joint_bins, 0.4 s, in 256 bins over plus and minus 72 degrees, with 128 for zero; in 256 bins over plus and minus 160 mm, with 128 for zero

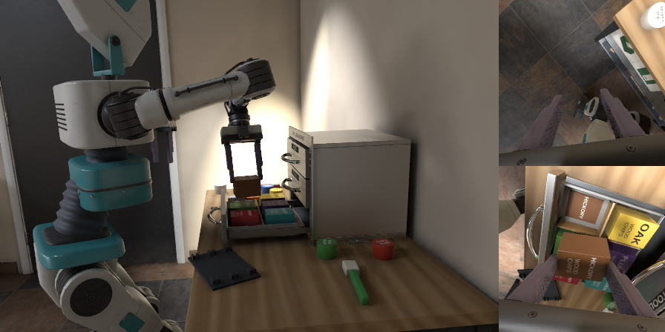R joints 106 25 -106 99 -76 100 2, 413 -168 156, -13 -34 -93, 93 -37 0, 79. L joints 72 79 -62 129 -85 101 -100, 331 330 159, 0 0 -100, 50 -87 0, 62. Torso joints 291. Base. Camera -200 -1098 417, 55 81 -20, 82 -56 -4

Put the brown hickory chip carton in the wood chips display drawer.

119 112 126 109 129 125 138 151 128 128 128 128 128 128 128 124 128 128 128 128
